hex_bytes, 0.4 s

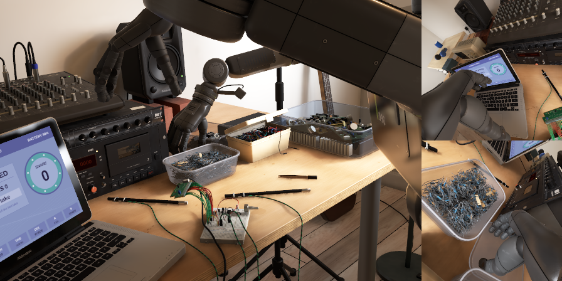R -80 413 1108, -11 99 11, -65 2 -76, 53, tips 14 13 125, 21 81 125, 4 81 125, -12 82 121, -28 83 109. L -128 156 729, 0 100 0, 100 0 -7, 96, tips 15 12 123, 21 -106 124, 4 -106 125, -13 -107 122, -28 -104 102. Camera 442, -2 33 94, 100 7 0

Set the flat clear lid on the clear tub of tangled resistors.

80A805860800800800722800800800800800800800800800800800800800800800800800800800800800000800800800800800800800800800800800800800800800
